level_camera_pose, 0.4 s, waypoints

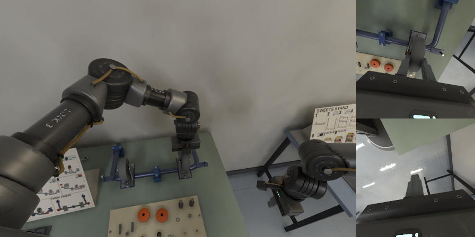R 343 650 180, 0 100 0, -2 0 100, 0. L 28 635 377, -1 100 0, 99 1 15, 30. Base. Camera 817, 0 73 69, 100 0 0
R586662295500600500498500600000 L507659344499600500599501515030 B500500500

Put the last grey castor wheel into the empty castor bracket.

R586662295499600500497500600001 L507660344499600500599501515000
